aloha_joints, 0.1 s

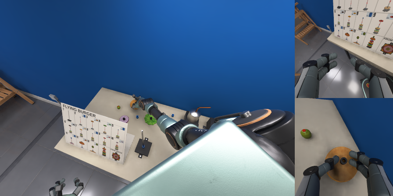R joints 22 2 48 13 -25 54, 666 -245 901, 70 6 -71, 34 -91 26, 23, tips 0 -20 145, 12 21 147, -12 20 147. L joints -51 2 135 0 -37 69, 321 240 1046, 73 0 -69, -26 -93 -27, 32, tips 0 25 146, 12 -24 147, -12 -24 147. Torso joints 945. Base. Head -30 52. Camera 117 -38 1700, 53 -31 -79, -50 -87 0
[-0.895, 0.028, 2.359, 0.002, -0.648, 1.212, 0.25, 0.000, 0.025, 0.146, 0.012, -0.024, 0.147, -0.012, -0.024, 0.147, 0.380, 0.038, 0.832, 0.222, -0.444, 0.950, 0.18, 0.000, -0.020, 0.145, 0.012, 0.021, 0.147, -0.012, 0.020, 0.147, 0.945, 0.000, 0.000, 0.000, -0.523, 0.907]

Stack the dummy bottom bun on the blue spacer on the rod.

[-0.894, 0.027, 2.359, 0.002, -0.648, 1.212, 0.25, 0.000, 0.025, 0.146, 0.012, -0.025, 0.147, -0.012, -0.025, 0.147, 0.386, 0.036, 0.816, 0.223, -0.436, 0.947, 0.19, 0.000, -0.021, 0.146, 0.012, 0.021, 0.147, -0.012, 0.020, 0.147, 0.945, 0.000, 0.000, 0.000, -0.523, 0.907]
